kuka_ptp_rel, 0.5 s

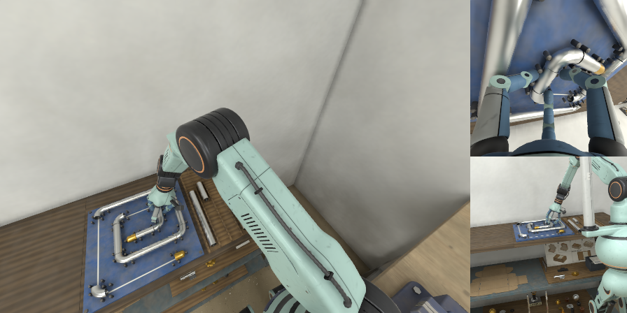R joints -18 47 88 38 36 -103, 513 287 835, 0 42 -91, 0 91 42, 40, tips 0 -27 146, 25 14 146, -25 14 147. Torso joints 276. Base. Camera 45 173 1529, 63 -32 -71, -45 -89 0

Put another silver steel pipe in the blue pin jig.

PTP_REL {A1 0.40, A2 -3.92, A3 0.66, A4 -4.78, A5 2.45, A6 4.55}
GRIP(43.1)
SET_thumb({thumb_x 0.0, thumb_y 1.0, thumb_z 0.3})
SET_index({index_x 1.2, index_y 0.0, index_z 0.0})
SET_middle({middle_x -1.2, middle_y 1.0, middle_z -0.1})
